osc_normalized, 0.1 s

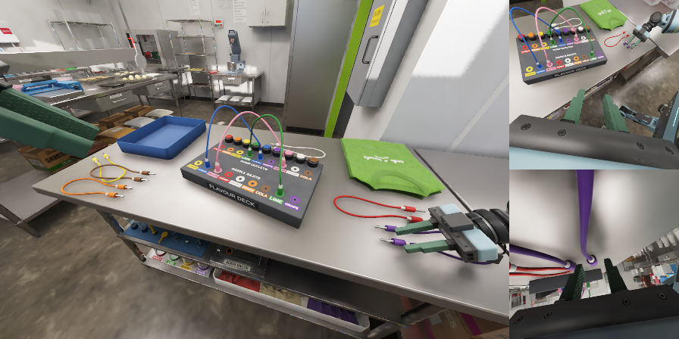R 443 -373 895, 13 80 -58, -99 16 1, 36. L 394 203 1196, 34 -61 -71, -88 -48 -1, 32. Base. Head 0 37. Camera 214 0 1286, 80 0 -60, 0 -100 0

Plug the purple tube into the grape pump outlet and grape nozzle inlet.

[0.001, 0.002, -0.027, 0.000, 0.000, 0.000, 0.35, 0.000, 0.000, 0.000, 0.000, 0.000, 0.000, 0.41, 0.000, 0.000, 0.000, 0.000, 0.000]
